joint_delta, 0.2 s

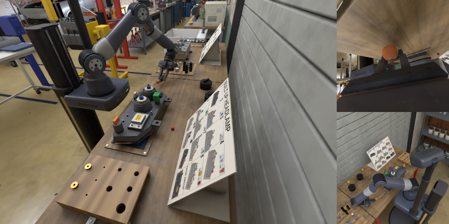R joints -51 63 67 -13 92 -15, 357 285 907, -23 -64 -73, 94 -33 -1, 33. Torso joints 561. Base. Camera 649 -701 1417, -20 76 -63, 97 23 -3

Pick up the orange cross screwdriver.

R525409567494486476467 B500500500
